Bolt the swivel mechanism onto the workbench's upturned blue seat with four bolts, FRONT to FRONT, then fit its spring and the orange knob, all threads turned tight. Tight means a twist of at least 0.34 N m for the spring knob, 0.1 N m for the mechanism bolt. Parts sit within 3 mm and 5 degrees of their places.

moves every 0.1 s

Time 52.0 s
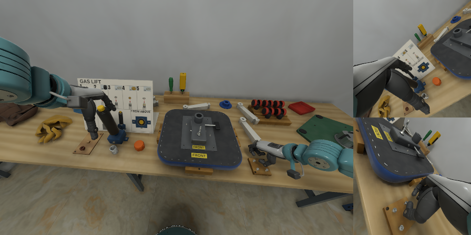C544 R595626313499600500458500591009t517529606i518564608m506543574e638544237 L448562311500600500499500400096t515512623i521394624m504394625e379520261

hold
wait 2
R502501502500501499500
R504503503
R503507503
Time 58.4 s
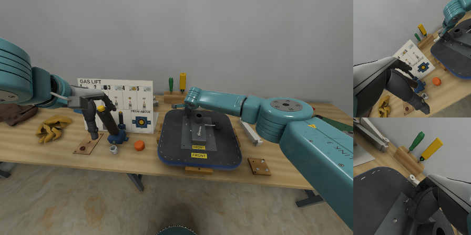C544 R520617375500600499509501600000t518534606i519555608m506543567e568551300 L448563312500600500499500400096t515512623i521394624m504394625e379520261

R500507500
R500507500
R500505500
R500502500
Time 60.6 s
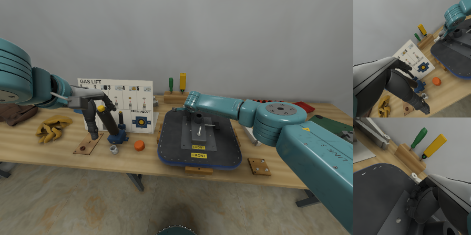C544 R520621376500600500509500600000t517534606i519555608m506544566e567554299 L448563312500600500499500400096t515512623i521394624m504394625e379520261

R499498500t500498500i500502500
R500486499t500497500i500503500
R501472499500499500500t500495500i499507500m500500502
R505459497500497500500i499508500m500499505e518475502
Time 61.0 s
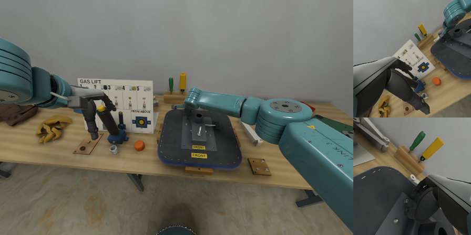C544 R520615375500600500508500600005t517531606i519558608m506544566e569551300 L448563312500600500499500400096t515512623i521394624m504394625e379520261

R509456494500495500500t500498500m500500506e525472500
R515465490500495500500m500500505
R520480486500496500500m500500504
R528492480499496500500
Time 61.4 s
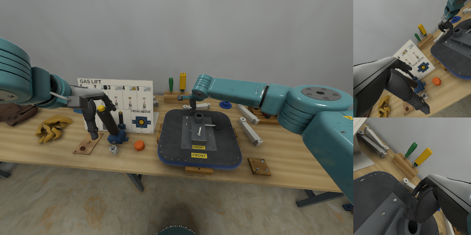C544 R526601371500600500501500600010t517529606i518564608m506544573e581542299 L448563312500600500499500400096t515512623i521394624m504394625e379520261

R535497476499496500500
R540499472500495500500
R542500469500494500500e550495476
R543501468499494500500e548494472
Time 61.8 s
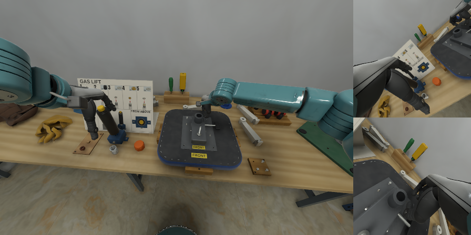C544 R542600360500600501494499600010t517529606i518565608m506544574e601540291 L448563312500600500499500400096t515512623i521394624m504394625e379520261

R543500468499494500500
R543500468499494500500
R544501469499495500500
R544501469499495500500
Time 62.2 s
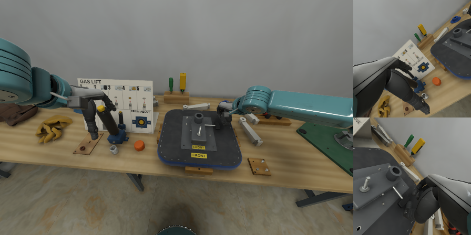C544 R560600347500600500486500599010t517529606i518565608m506544574e619540276 L448563312500600500499500400096t515512623i521394624m504394625e379520261

R543500468499494500500
R543500468499494500500
R543500469500494500500
R543501469500494500500
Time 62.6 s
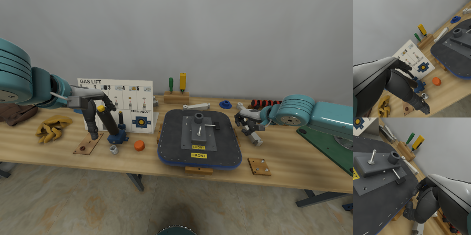C544 R576600335500600500479500598010t517529606i518565608m506544574e633540256 L448563312500600500499500400096t515512623i521394624m504394625e379520261

R543500469499495500500
R543500469499495500500
R540500471500495500500
R533503476500495500500
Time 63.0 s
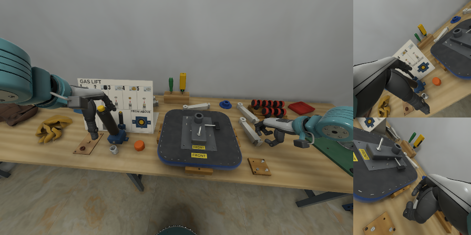C544 R594600322499600500471500596010t517529606i518565608m506544574e639540235 L448563312500600500499500400096t515512623i521394624m504394625e379520261

R526507482500496500500
R519522487499496499500
R515538489499495499500
R510547492500494500500
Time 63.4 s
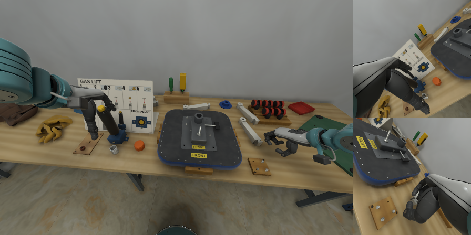C544 R605609314500600500464500593010t517529606i518565608m506544574e639541227 L448563312500600500499500400096t515512623i521394624m504394625e379520261

R506548496500495500500
R502538499500496500500
R500525500
R500513500500499500500
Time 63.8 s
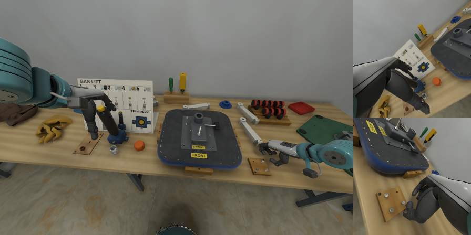C544 R606625313500600500458500591010t517529606i518565608m506544574e639543232 L448563312500600500499500400096t515512623i521394624m504394625e379520261

R500505499
hold
hold
hold
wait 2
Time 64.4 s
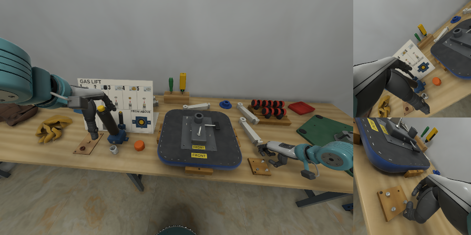C544 R606626313500600500458500591010t517529606i518565608m506544574e639543233 L448563312500600500499500400096t515512623i521394624m504394625e379520261

R500502502
R500504502501499500500
R499507501
R500510501
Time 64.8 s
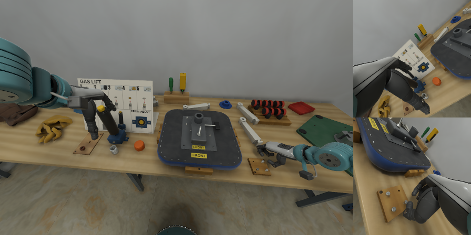C544 R606628313500600500457499590010t517529606i518565608m506544574e639543234 L448563312500600500499500400096t515512623i521394624m504394625e379520261

R500513500
R500513500t500503500i500497500
R500509500t500505500i500495500
R500505500
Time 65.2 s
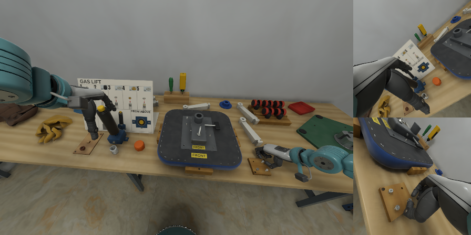C544 R606633313500600500457500590005t517532606i518561608m506544574e638545236 L448563312500600500499500400096t515512623i521394624m504394625e379520261

Ri501495500
Rt500502500i501495500
Ri501495500
Rt500502500i500495500
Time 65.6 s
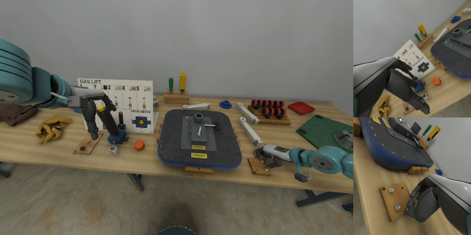C544 R606633313500600500457500590000t517535607i519556608m506544574e638545236 L448563312500600500499500400096t515512623i521394624m504394625e379520261

Rt500498500i500499500
Rt500501498i500498498m500500499
Rt501502498m500500497
Rt501503499i501497499
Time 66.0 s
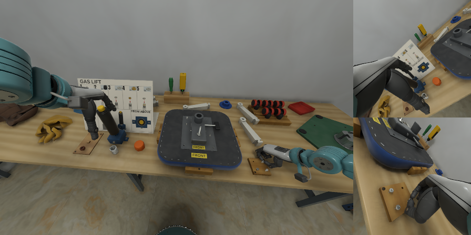C544 R606633313500600500457500590000t518534606i519555608m507544572e638545236 L448563312500600500499500400096t515512623i521394624m504394625e379520261

Rm500500497
Rm500500497
Rm500500497
R500494500i500497498m500500497
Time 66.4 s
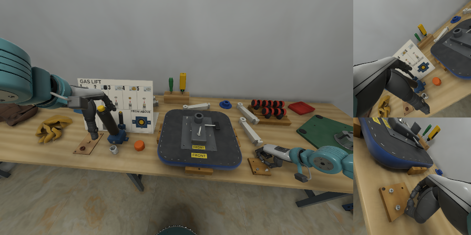C544 R606633313500600500457500590000t518534606i519555608m507544569e638545236 L448563312500600500499500400096t515512623i521394624m504394625e379520261

R500483500
R500470502500501500500
R498460503500504500500
R493455508500506500500
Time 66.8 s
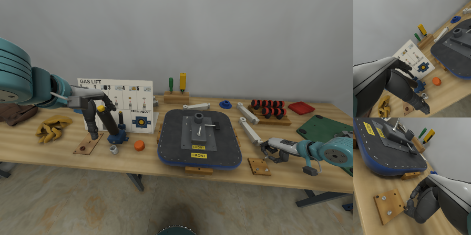C544 R606622314500600500460500591000t518534607i519555608m507544567e639542231 L448563312500600500499500400096t515512623i521394624m504394625e379520261

R486454515500507500500
R478460523499508500500
R472468529499508500500
R468478534500508500500
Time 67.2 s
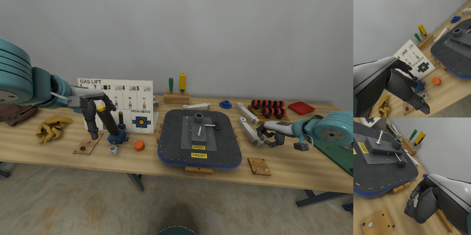C544 R597605322500600500470500595000t518534607i519554608m507544567e638541237 L448563312500600500499500400096t515512623i521394624m504394625e379520261

R466487536501508500500
R469494532500507500500e487500543
R475497526500505500500e488498534
R477499526501505500500e485499534
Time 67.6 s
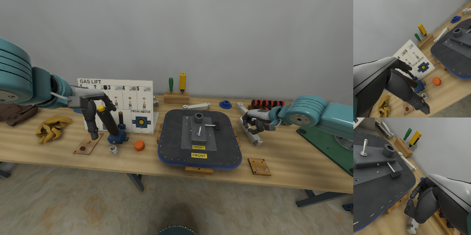C544 R584601337500600500480500598000t518534607i519554608m507544567e633541254 L448563312500600500499500400096t515512623i521394624m504394625e379520261

R472500530501506500500
R469501532500506500500
R471501530500506500500
R474500527500506500500
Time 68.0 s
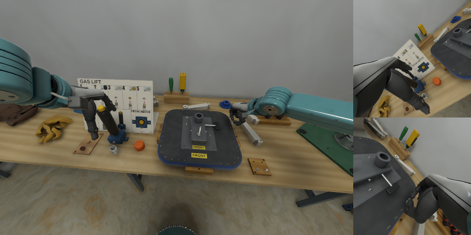C544 R572601350500600500489500599000t518534607i519554608m507544567e624542270 L448563312500600500499500400096t515512623i521394624m504394625e379520261

R474500527501505500500
R472503530501506500500
R468506534500507500500e463503534
R466511536500507500500e457505534
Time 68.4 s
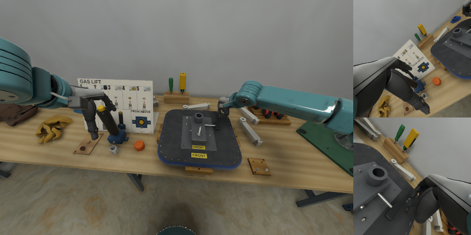C544 R559603363500600499498501600000t518534607i519554608m507544567e611544283 L448563312500600500499500400096t515512623i521394624m504394625e379520261

R467519535501507499500e454510530
R474525527501507499500
R485526516501506500500
R494520507
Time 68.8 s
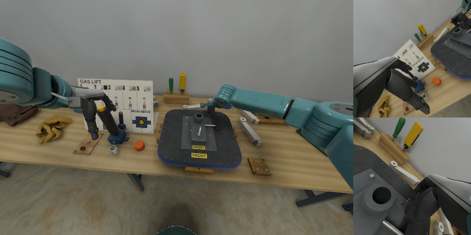C544 R550613373500600500508500600000t518534607i519554608m507544567e595549293 L448563312500600500499500400096t515512623i521394624m504394625e379520261

R499511502501501500500
R500504500
hold
R500500500500500500500
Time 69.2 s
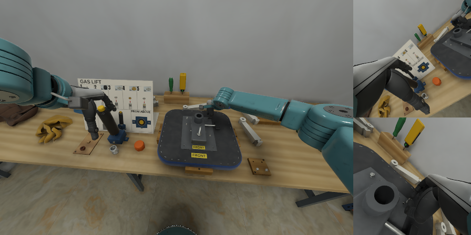C544 R550615373500600500508500600000t518534607i519554608m507544567e594551293 L448563312500600500499500400096t515512623i521394624m504394625e379520261

R500500500t499503498i500498499m500500499
hold
hold
R500502500
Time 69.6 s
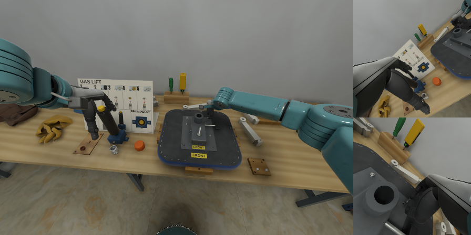C544 R550615373500600500508500600000t517534606i519555608m507544566e594551293 L448563312500600500499500400096t515512623i521394624m504394625e379520261

R500505500
R500507500
R500507500
R500508500m500500501
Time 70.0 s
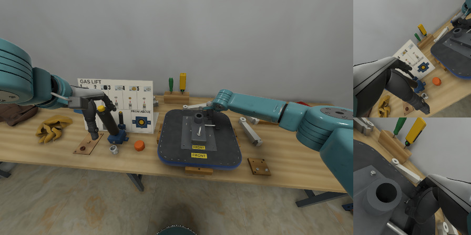C544 R550617373500600500508500600000t517534606i519555608m507544566e594552293 L448563312500600500499500400096t515512623i521394624m504394625e379520261

R500507500
R500505500
hold
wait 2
R500501500
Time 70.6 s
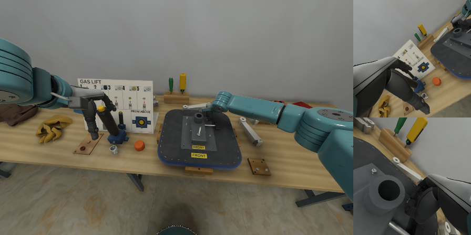C544 R550619373500600500508500600000t517534606i519555608m507544567e593553293 L448563312500600500499500400096t515512623i521394624m504394625e379520261

R500502500
R500502500
hold
hold
R500501500
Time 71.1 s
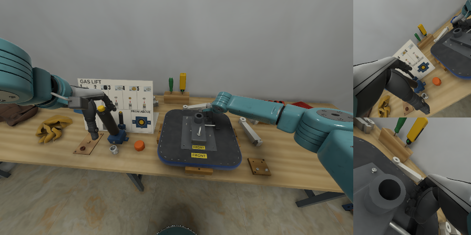C544 R550620373500600500508500600000t517534606i519555608m507544567e593553293 L448563312500600500499500400096t515512623i521394624m504394625e379520261

R500502501
R500503501
R500503500
R500503500
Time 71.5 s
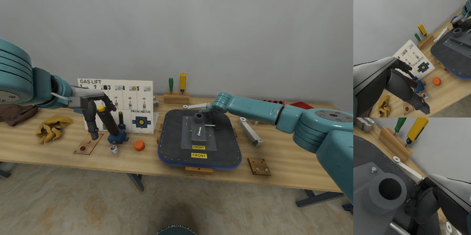C544 R550621373500600500508500600000t517534606i519555608m507544567e593554293 L448563312500600500499500400096t515512623i521394624m504394625e379520261

R500503500
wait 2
R500501500t500501500i500499500
R500500500t500500501i500499500
Rt500499500i500501500
R500498500t500498500i500502500
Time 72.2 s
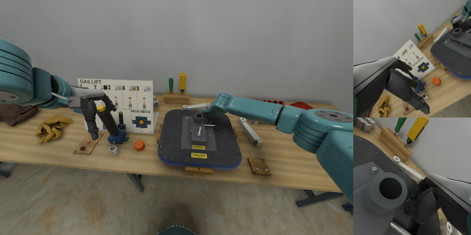C544 R550621373500600500508500600000t517534607i519555608m507544567e593554293 L448563312500600500499500400096t515512623i521394624m504394625e379520261

R501487498500499500500t500497500i500503500
R504475495500498500500t500493501i499509499m500500502e513484498
R513472482500496500500t501496500i499508500m500500505e528481490
R521476468499493500500t501498500m500500505e542484478
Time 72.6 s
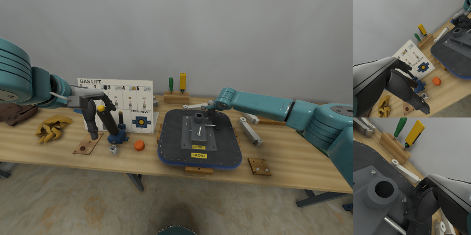C544 R552613370500600501505499600010t517528607i518563608m507544569e599549291 L448563311500600500499500400096t515512623i521394624m504394625e379520261

R527483459499492501500m500500504e547487471
R529490456499492500500t500501500m500500503
R526497459499492500500
R523498465500493500500
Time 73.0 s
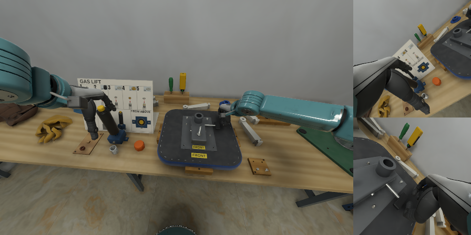C544 R563608353500600500493500600010t517529607i518565608m507543574e617545278 L448563312500600500499500400096t515512623i521394624m504394625e379520261

R521500468500494500500
R521500468499494500500
R524501464499493500500
R526500461499493500500
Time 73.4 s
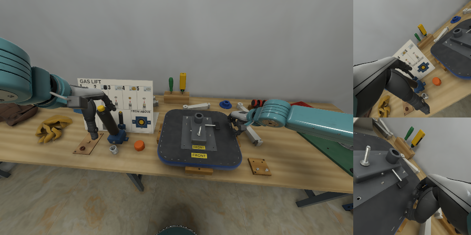C544 R572608339500600501484500599010t517529607i518565608m507543574e628544264 L448563312500600500499500400096t515512623i521394624m504394625e379520261

R523500465499494500500
R518501471499495500500
R520503470500494500500
R524505464500493500500
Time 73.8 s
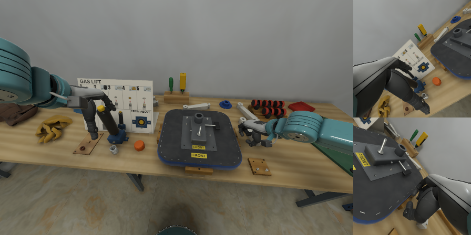C544 R581608325500600500476500597010t517529607i518565608m507543574e635543248 L448563312500600500499500400096t515512623i521394624m504394625e379520260

R527509459500492500500
R527516459499492500500
R523527465499492501500
R518535473499492500500
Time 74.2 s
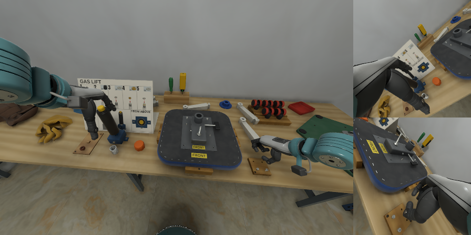C544 R592615309500600500464500593010t517529607i518565608m507543574e639541230 L448563312500600500499500400096t515512623i521394624m504394625e379520261

R511534483500494500500
R505526492500496500500
R502515498
R500506500
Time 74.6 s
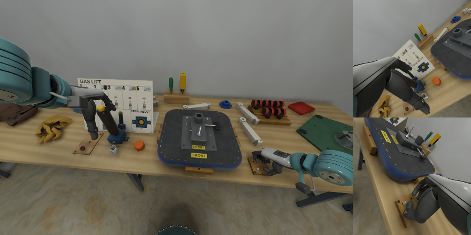C544 R595625304500600500458500591010t517529607i518565608m507543574e639542229 L448563312500600500499500400096t515512623i521394624m504394625e379520261

hold
hold
R500500500500499500500
hold
